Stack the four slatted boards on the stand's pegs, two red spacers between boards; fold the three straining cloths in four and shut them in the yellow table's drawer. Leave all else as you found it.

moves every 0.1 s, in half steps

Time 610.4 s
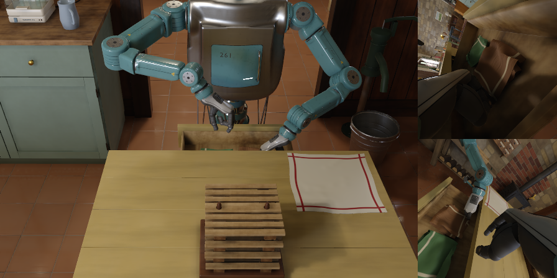C538 R510724549501599490595496468017t515524624i516569626m506543574e418671583 L556769547508593463600492501000t521456580i518455624m506456574e628712610

L497502497498500499500
L498502499
Li499494502
hold
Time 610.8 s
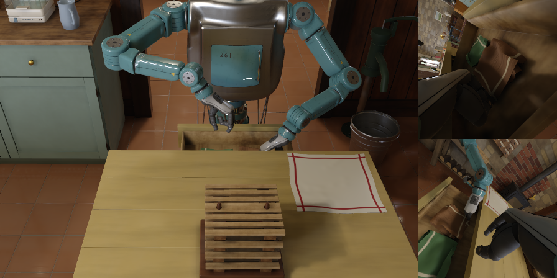C538 R510724549501599490595496468017t515524624i516569626m506543574e418671583 L556769547509592462600491501000t521456580i517454624m506456574e628712610

hold
L500490504i499494502
L499476508502500501500
L499458513506500502500i499500500
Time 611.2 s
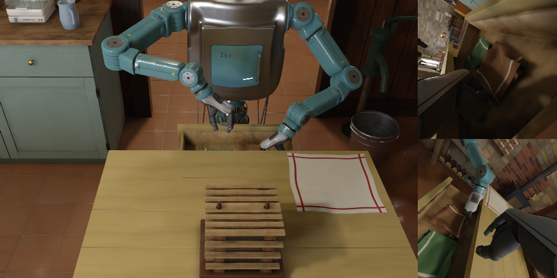C538 R510724549501599490595496468017t515524624i516569626m506543574e418671583 L556767548508592463600491501000t521456580i517448626m506456574e629712610

L498446521507498505500i501503499
L496440524511496509500i501504499
L496442526517494511500
L495442524519490512500
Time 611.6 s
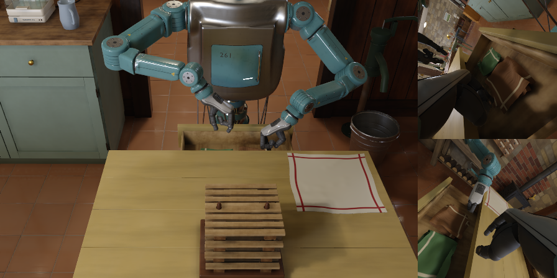C538 R510724549501599490595496468017t515524624i516569626m506543574e418671583 L555753554503596473600498505000t521456580i517451625m506456574e633708610

L494442519517488511500
L494440510514488508500
L493440501513486505500
L493440495511482505500
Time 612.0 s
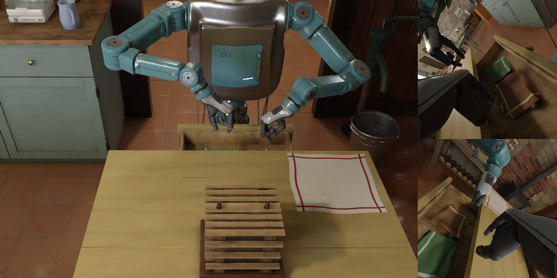C538 R510724549501599490595496468017t515524624i516569626m506543574e418671583 L554740556500598483599503515000t521456580i517452625m506456574e634705608

L493440495511480505500
L494438493509478504500
L495442491507478503500
L497454492504482502500
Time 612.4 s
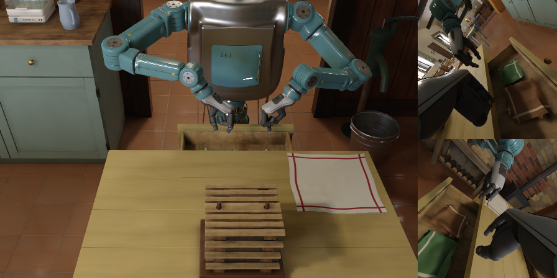C538 R510724549501599490595496468017t515524624i516569626m506543574e418671583 L552727555500599489595504531000t521456580i517452625m506456574e633701604

L498470495502488501500
L499486497502494501500
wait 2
L500500500
hold
Lt499500508i498492502
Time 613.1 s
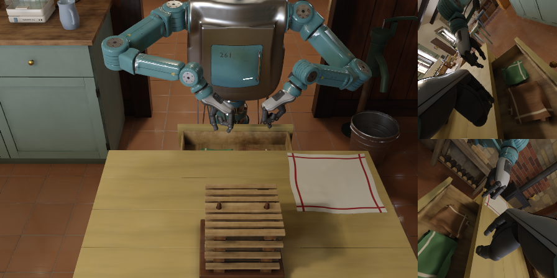C538 R510724549501599490595496468017t515524624i516569626m506543574e418671583 L552725554500599490594504535000t521456580i517452625m506456574e633700602

Lt498509529i497473504
Lt496533543i498460503
Lt495551534i499452498
Lt497545515
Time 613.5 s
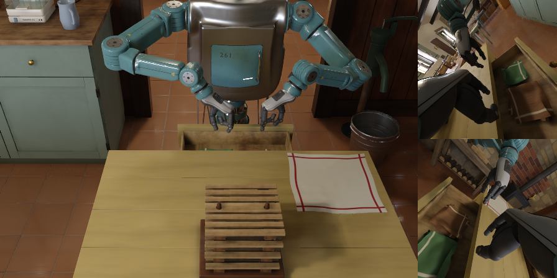C538 R510724549501599490595496468017t515524624i516569626m506543574e418671583 L552725554500599490594504535033t517483623i515414628m506456574e633700602

Li500480495
Lt499512497
hold
R500500500500502500500 L501500498500498500500t499501500i500499500
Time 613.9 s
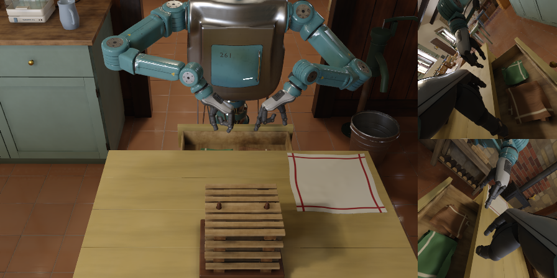C538 R510724549501599490595496468017t515524624i516569626m506543574e418671583 L552725554500599490594504535068t516510623i515397625m506456574e633700602

R501500492500508500500 L502498490500492500500
R501498483503514499500 L506496481502486501500t500494502i500503501
R501496470503522499500 L509496467504478502500t500492502i500505502
R503496460503528497500 L513496458503472503500t500497501i500503501
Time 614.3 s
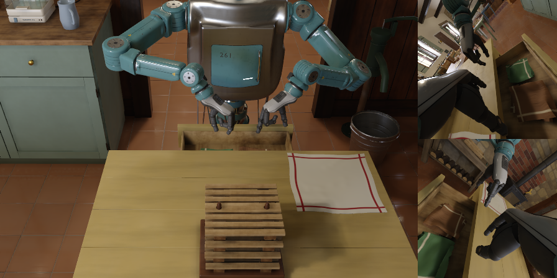C538 R510724545500600491591496458017t515524624i516569626m506543574e419671582 L553724550500600491589504545064t515507625i515400625m506456574e632700601

R505496457502532496500 L515496454501468503500t500497500i500504500
R502496458501532498500e518498488 L514496451501468503500t500496499i500505499
R502498458503532499500e518496488 L511496453502468501500t500497500i500504500
R502498458503532497500t500499500i500501500 L510498454502466501500t500495501i500504501m500500499
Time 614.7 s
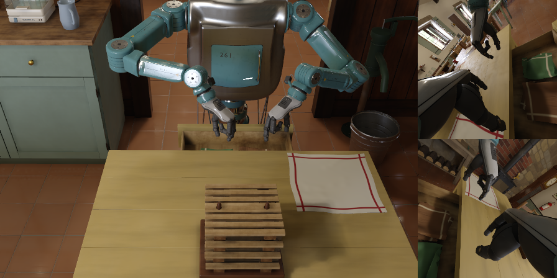C538 R511723536500600493578496438017t515524624i516569626m506543574e423671579 L556723540500600493576504565056t515502625i515406625m506456574e629700599

R502500458503532499500 L512500455501466503500t500498500i500503500m501500500
R503500460501532498500 L510500454501468503500t500494499i500506499
R503500460501534498500 L510500454502468501500t500493499i500508499
R502502460503534499500 L508500456502468501500t500491500i500509500
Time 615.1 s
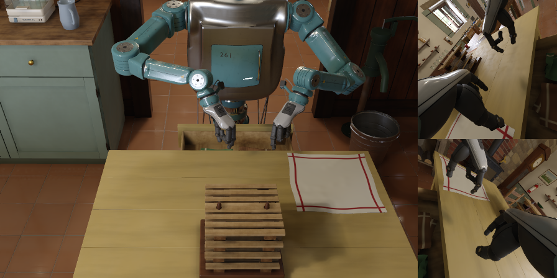C538 R511723528501600495563496422018t515524624i516570626m506544574e428672576 L558723531500600495560504580048t515497625i515411625m507456574e625701595

R502502460503532499500 L508502456502466501500t500491500i500506500m499500500
R503504460503532499500 L508504456502466501500t500495500i500505500
R503506462503532499500 L507504457502468501500t500493500i500505500
R503508462500532500500 L507506457502468501500t500496500i500505500
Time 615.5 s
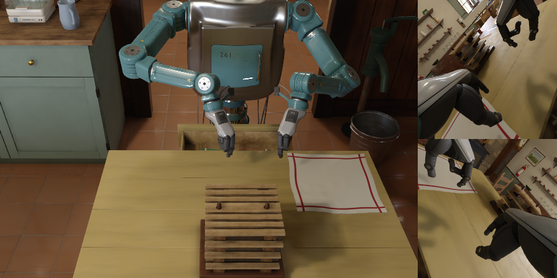C538 R512724519501600498542498409018t515524624i516570626m506544574e435673573 L560724522500600497538503592035t515488625i515419625m506456574e619701591

R503508462500532500500e538498486 L507510457502468501500i500505500
R503510460503532499500 L505510457502468501500t500496500i500505500
R501510461502532501500 L505510457503468499500i500505500
R501512466502532501500 L503512460501470498500t500496500i500505500
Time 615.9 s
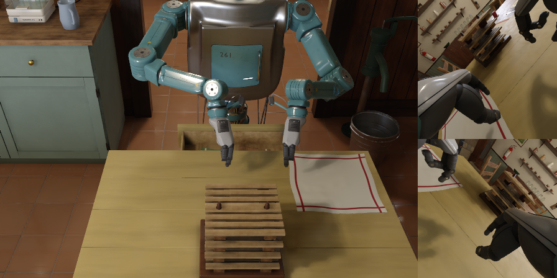C538 R512726511501600499518499402018t515524624i516570626m506544574e444674571 L561726512500600500515500599027t515483625i515425625m506456574e612700586

R503510473502524501500 L502510468500476500500t500495500i500504500
R501506481500516500500 L501508481500484500500t500495500
R500502489500508500500 L502502490500492500500t500496499i500504499
L499500497t500498500i500501500
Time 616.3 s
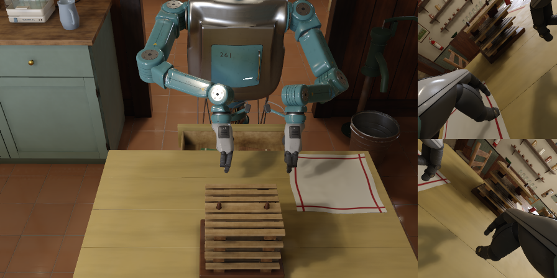C538 R513728506500600501502501400018t515524624i516570626m506544574e450675569 L562728506500600501499499600020t515478625i515429625m506456574e607700584

Lt500496499i500504499
Lt501491498i501508498m500500497
Lt500501500i500499500m501500500
Lm500500501 B500506500
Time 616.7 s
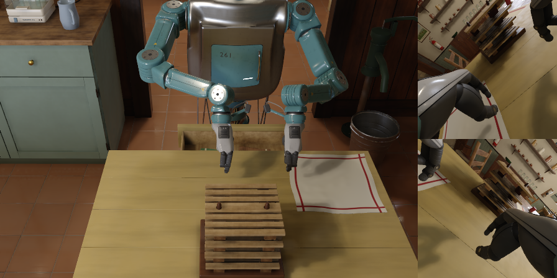C538 R513728505500600501502501400018t515524624i516570626m506544574e450675569 L562728506500600500499500600011t516471623i516435624m506457572e607700584

Lt499505501m500500502 B500517500
B500530500
B500541501
B500550501
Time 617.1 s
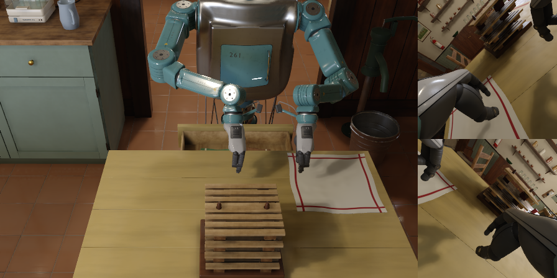C538 R525728506500600501502501400018t515524624i516570626m506544574e462675570 L574728507500600500499500600018t515476624i516430625m506457574e619700585

B500556500
B500560500
B500561500
B500559500
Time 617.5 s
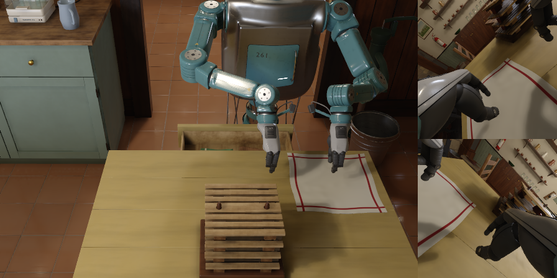C538 R552728506500600501502501400018t515524624i516570626m506544574e488675570 L601728507500600500498500600018t515476624i516430625m506457574e646700585

B500554500
B500547501
B500538501
B500527500
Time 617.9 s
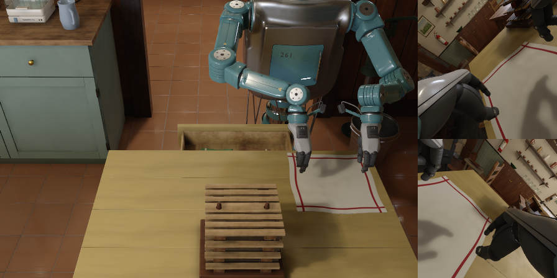C538 R574728507500600501502501400018t515524624i516570626m506544574e510675571 L623728508500600500498500600018t515476624i516430625m506457574e668700586

B500515500
hold
hold
hold
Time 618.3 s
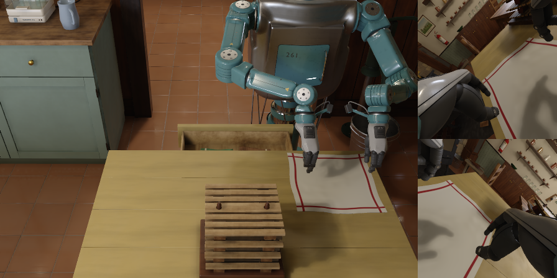C538 R577728507500600501502501400018t515524624i516570626m506544574e514675571 L626728508500600500498500600018t515476624i516430625m506457574e671700586

hold
hold
hold
hold
R498504499 L497506497
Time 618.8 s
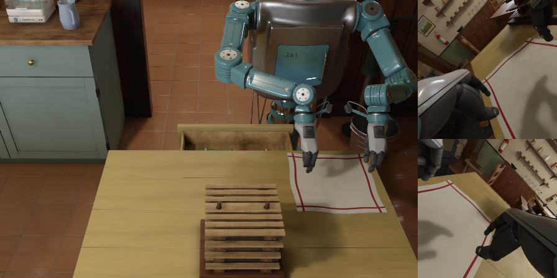C538 R577728507500600501502501400018t515524624i516570626m506544574e514675571 L626728508500600500498500600018t515476624i516430625m506457574e671700586

R495510496 L495512491
R492518494 L492518488
R492524494498502499500 L490520487
R493526495 L493524491
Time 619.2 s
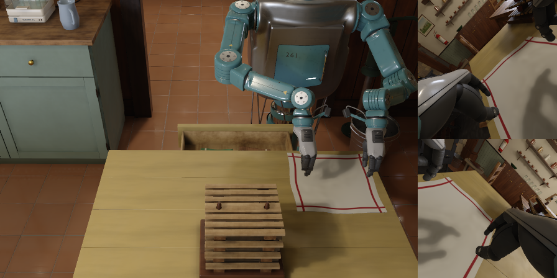C538 R576731506500600500502500400018t515524624i516570626m506544574e514676571 L625731506500600501498499600018t515476624i516430625m506457574e669700585

R495526496 L496526494
R497526497 L497528497
R498526499 L497528497
R498522499 L498520499
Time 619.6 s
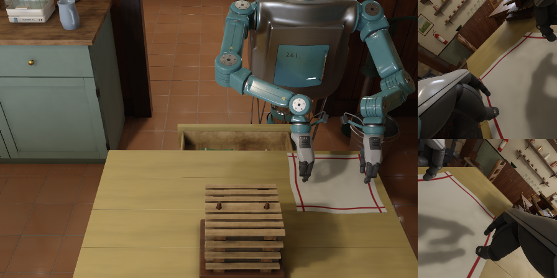C538 R575736505500600500501500400018t515524624i516570626m506544574e514680572 L624736505500600501498499600018t515476624i516430625m506457574e667702586

R501514498 L498512499
R500508500 L500506500
hold
R500500500
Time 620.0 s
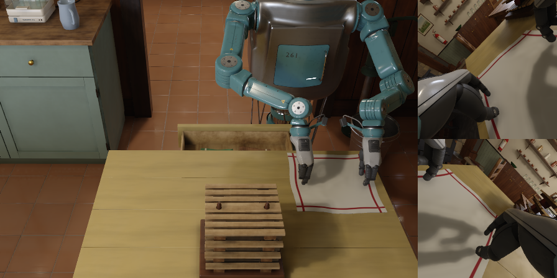C538 R575739505500600500501500400018t515524624i516570626m506544574e514681572 L624739505500600500498500600018t515476624i516430625m506457574e667703586

L500500500
hold
R500502500 L500502500
R500504500 L500504500
R500506500 L500506500
R500506500 L500506500
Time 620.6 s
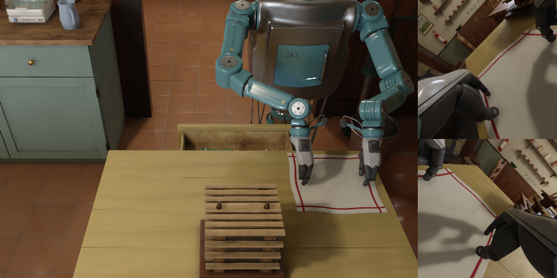C538 R575739505501600500501500400018t515524624i516570626m506544574e515681572 L624739504500600500498500600018t515476624i516430625m506457574e667703587

R500506500 L500504500
R500506500 L500504500
R499508502 L500506500
Ri499500500 Li499500500
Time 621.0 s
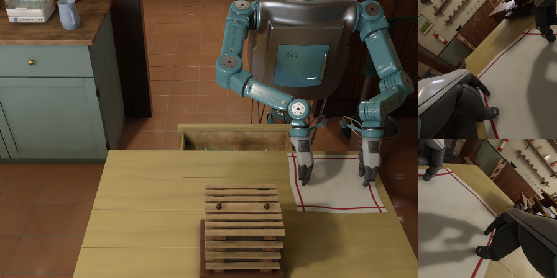C538 R575740505501600500501500400018t515523624i516570626m506544574e515681572 L624740505500600500498500600018t515476624i516430625m506457574e667703587

L500506500
R500508500
L500506500500500500500
Rt501500500 Lt501500500
Rt501503500i500496500 Lt501497500i500502500
Rt500505500i500494500 Lt501495500i500504500
R500506500
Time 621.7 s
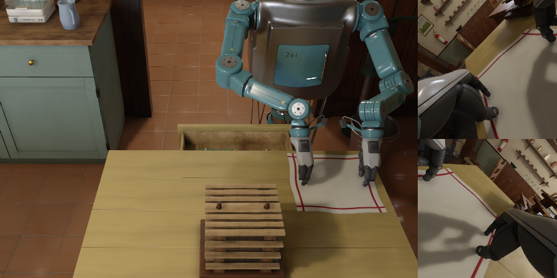C538 R575740505501600499501499400016t515525624i515568626m506544574e515681572 L624740505500600500498500600016t515475624i515431625m506457574e667704587

Rt501504499i501494499 Li500504500
Rt501511498i502488497m500500497 Lt501497499i501504499
Rt502515496i503484495 Lt501490498i502510498m500500497
Rt501512497i502488496m500500497 Lt501483495i502516495
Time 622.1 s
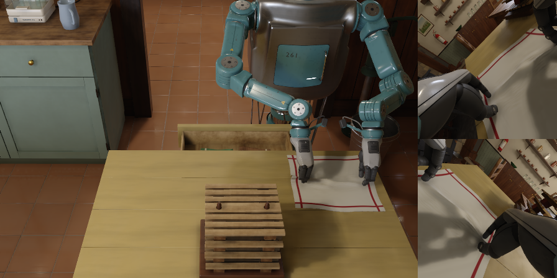C538 R575740505501600500501500400000t516536623i517556623m506544572e515682572 L624740504500600500498500600009t516470623i516436624m506457574e667704587

R498504499t500504499i500497499m500500497 Li502514496m500500497
Rt499499501i499502501m500500497 Lt501489497i501510497m500500497
R500504500t499497501i499503502m500500497 Lt500496499i500504499m500500497
R500506500i499503502m500500497 L500504500t500499500i500501500m500500497
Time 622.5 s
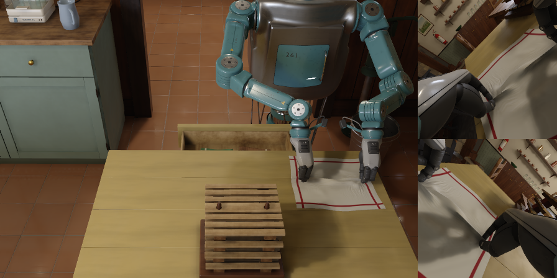C538 R575740505501600500501500400000t516538622i516555623m507544569e515682572 L624740505500600500498500600000t516460621i517445622m506456569e667704587

Rt499496501i499503501 Lt500501501i500499501m500500497
Rm499500500 Lt500503501i500497501m500500497
Rt500496501m500500502 L501506498t500504502i499497502m500500497
Rt500497501i500502501m500500503 Lt500502501i499498501m500499499
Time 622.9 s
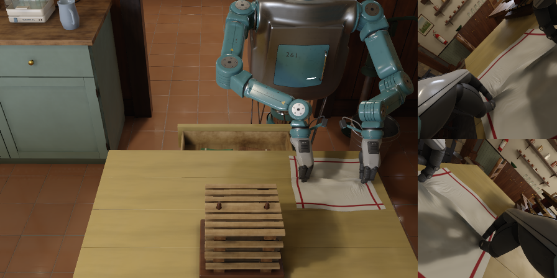C538 R575740505501600500501500400000t516537622i516555624m506544567e515682572 L624740505500600500498500600000t516461622i517445623m506456566e667704587

Rt500503500i500496499 Lt500496499i500504499
R498508499t501510498i502490497m500500499 Lt501488496i502510496
Rt501513496i502487495m500500497 Li502511496m500500499
R498506499 Lm500500498
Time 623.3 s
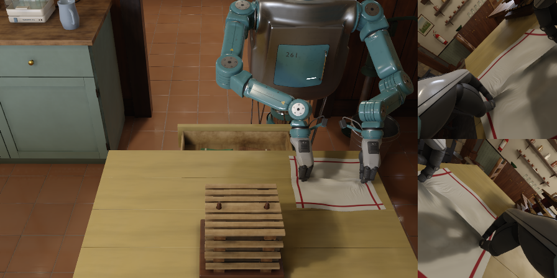C538 R575740505501600500501500400000t516539622i517553623m506544568e515682572 L624740504500600500498500600000t516460622i517446623m506456565e667704587

Rt501512496i502488496m500500497 L500506500t501488496
Rm500500497 Lm500499498
Ri502488495 Li501511496
Rt501514495i502487494m500501498 Li502511496
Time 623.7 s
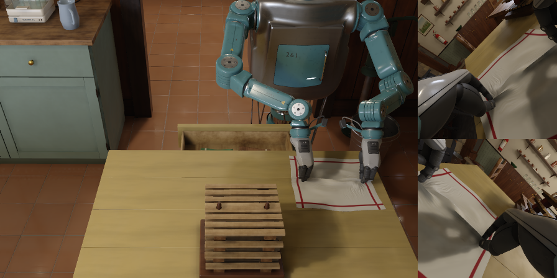C538 R575740505501600500501500400000t516539623i517553624m507544564e515682572 L624740504500600500498500600000t515460623i517446623m506455563e667704587

Rm500501498 Lt501487496
Li502512495
hold
Lt501487495
L503506499
hold
R498504499 L503504499
R498500499501500503500 L503498499
R498490499 L503490499
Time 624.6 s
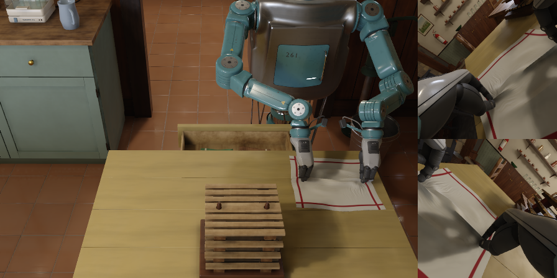C538 R575740505500600500501500400000t516539623i517553624m507545563e515681572 L624740505500600500498500600000t515460623i517446624m506455563e667704587

R498480499 L500482500
R500474500 L500476500
R500476500 L500474500
R501474498 L500474500
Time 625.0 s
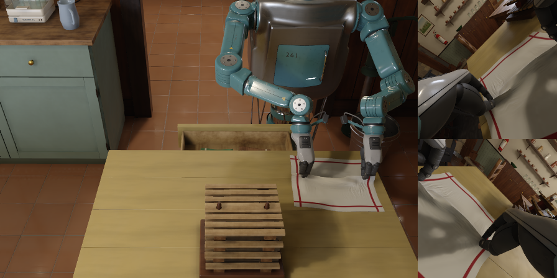C538 R575736505500600500501500400000t516539623i517553624m507545563e514679572 L624735505500600500498500600000t515460623i517446624m506455563e668702586

R501472498 L500472500
R500472500 L500472500
R500472500 L500472500
R500470500 L499470502
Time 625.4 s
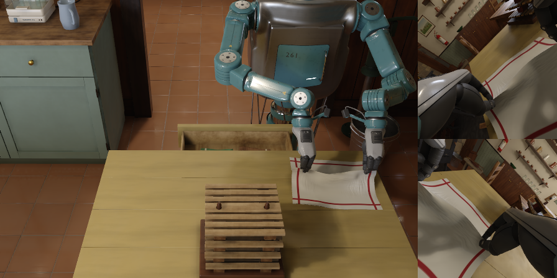C538 R575730505500600500501500400000t516539623i517553624m507545563e514677571 L624730505500600500498500600000t515460623i517446624m506455563e668700585

R500468500 L499466502
R500468500 L502466501
R500466500 L500468500
R500468500e499476497 L499468502
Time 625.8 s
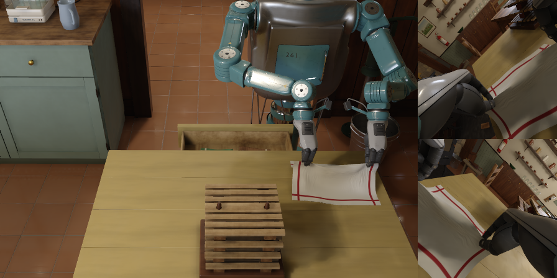C538 R575722505500600500501500400000t516540623i517553624m507545563e513673571 L624722505500600500498500600000t515460623i516446624m506455563e668697583

R500468500 L499468502
R502468501 L499468502
R500470500 L499468502
R500470500 L500468504
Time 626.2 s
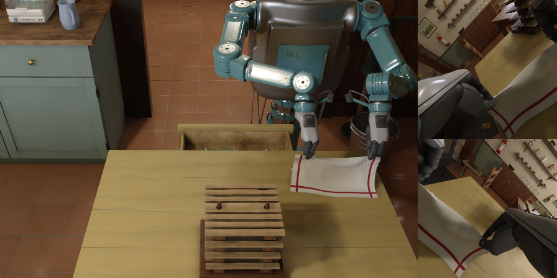C538 R575715505500600500501500400000t516540623i517553624m507545563e513669570 L624715505500600500498500600000t515460623i516446624m506455563e668694582

R501468503 L500470506
R500468511 L500470511
R499468519 L501468520
R500472526 L500470526
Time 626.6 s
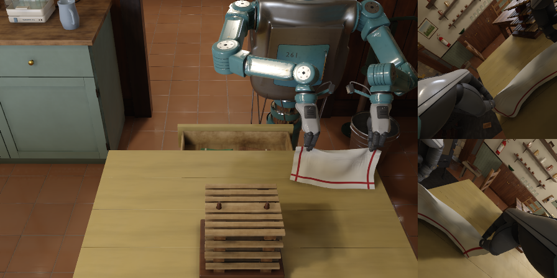C538 R575708507500600500501500400000t516540623i517553624m507545563e512666570 L624708508500600500498500600000t515460623i517446624m506455563e668692581

R500478530 L501476529
R500488532 L500488530
R500496532 L500496532e517504507
R498500536497500501500 L498500536500500500500
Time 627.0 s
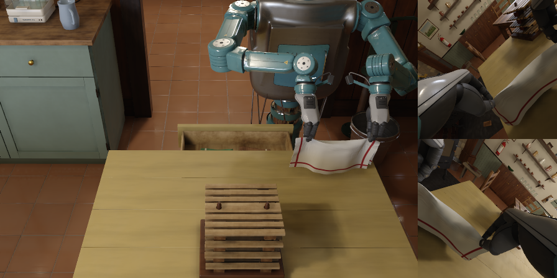C538 R575705513500600500501500400000t516540623i517553624m507545563e509665571 L624705514500600500498500600000t515460623i517446624m506455563e671692582

R499500539496500500500e481496505 L499500539498500499500
R500500543496500500500 L500500541496500500500
R499500545494500500500 L499500545493500501500
R500500548493500501500 L500502548492500499500
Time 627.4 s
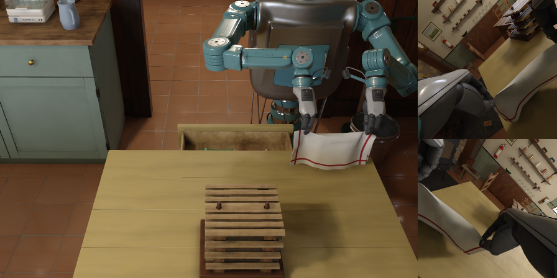C538 R575705523500600495501495400000t515540623i517553624m507545563e504665572 L624705524500600496498504600000t515460623i517446624m506455563e675696585

R498500547493500501500 L500500548492500499500
R499500539494500500500 L498500540494500500500
R499502528496500500500 L499500530496500500500
R499502517 L500502515
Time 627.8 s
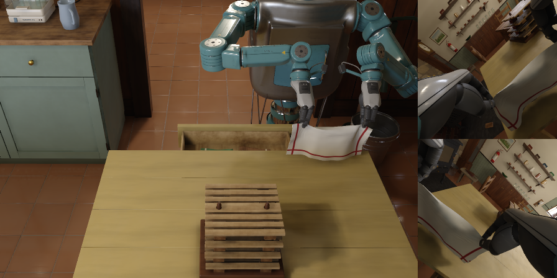C538 R575705531499600490501490400000t515540623i517554624m507545563e502666573 L624705532500599490498510599000t515460623i517446624m506455563e678699589

R501500507500500500500
hold
hold
L500498500
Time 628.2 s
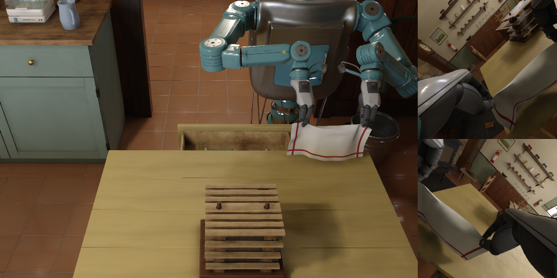C538 R575705532500600490501490401000t516540623i517554624m507545563e502666573 L624705533500600490498510599000t515460623i517446624m506455563e678699589

hold
B500496500
B500486500
B500473500
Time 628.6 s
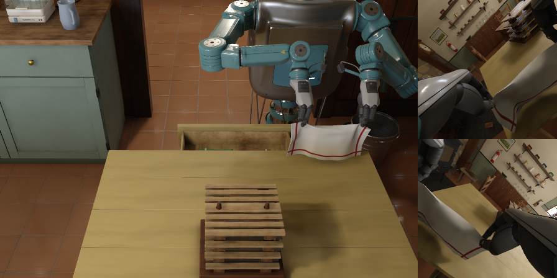C538 R573705532499600490501490400000t515540623i517553624m507545563e499666573 L622705533500600490498510599000t515460623i517446624m506455563e676699589

R494502500 B500461499
L496500500 B500451499
B500445500
B500441500
